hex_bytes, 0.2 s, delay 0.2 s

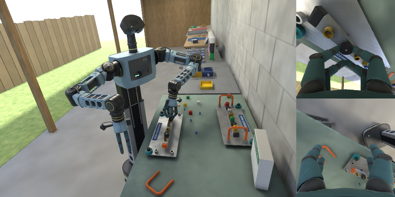R -194 577 747, 1 100 0, -26 0 97, 112, tips 18 -65 131, 19 65 131, -19 65 131, -19 -65 131. L 64 681 1117, -25 95 -17, 56 1 -83, 23, tips 18 21 130, 19 -18 130, -19 -5 126, -19 5 126. Base. Camera 1607, -5 43 90, 99 12 0

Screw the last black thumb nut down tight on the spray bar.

8008008008008008000008008008008008008008008008008008008008127B17FA9A5800D18ED6800800800800800800800800800800800800800800800
